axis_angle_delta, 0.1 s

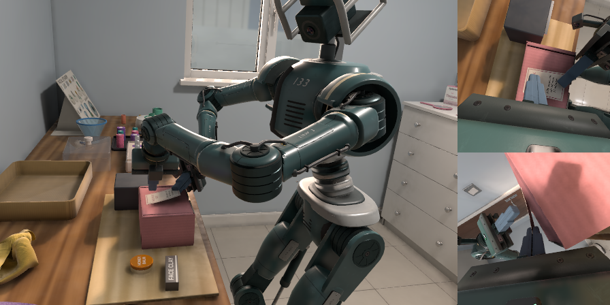R 407 -25 121, 54 82 -18, -31 0 -95, 0. L 474 -10 140, 3 -50 -86, -100 0 -3, 0. Base. Camera 534 935 545, -25 -92 -31, -97 24 7

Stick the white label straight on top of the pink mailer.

right position: -0.1 0.1 -0.2; rotation: -0.61 -0.79 0.07 0.5; gripper: 0.0
left position: 0.0 -0.4 -1.3; rotation: -0.48 -0.87 0.10 0.1; gripper: 0.0
base: 0.0 0.0 0.0
